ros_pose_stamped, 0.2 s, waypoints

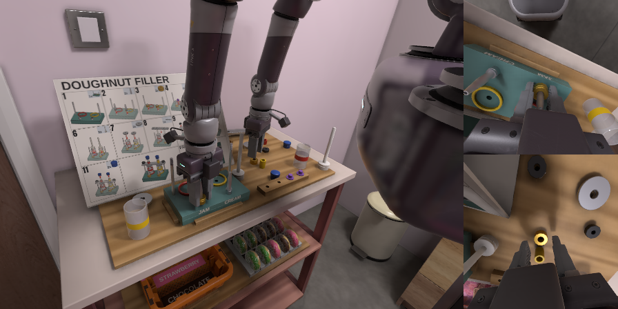R 427 -294 58, 0 1 -100, 4 -100 -1, 40. L 424 12 67, 0 0 -100, 21 98 0, 26. Base. Camera 148 371 438, 42 -76 -49, -85 -52 7
right_pose: {position: {x: 0.4266, y: -0.2938, z: 0.0582}, orientation: {x: -1.000, y: -0.019, z: -0.001, w: 0.003}}
right_gripper: {position: 0.0399}
left_pose: {position: {x: 0.4239, y: 0.0116, z: 0.0667}, orientation: {x: -0.106, y: -0.994, z: 0.000, w: 0.001}}
left_gripper: {position: 0.0263}
base: {forward: 0.0000, left: 0.0000, turn_left: 0.000}

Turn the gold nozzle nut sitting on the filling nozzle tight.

right_pose: {position: {x: 0.4266, y: -0.2940, z: 0.0582}, orientation: {x: -1.000, y: -0.019, z: -0.001, w: 0.003}}
left_pose: {position: {x: 0.4241, y: 0.0113, z: 0.0669}, orientation: {x: -0.102, y: -0.995, z: -0.001, w: 0.001}}
left_gripper: {position: 0.0413}
base: {forward: -0.0001, left: 0.0000, turn_left: 0.000}
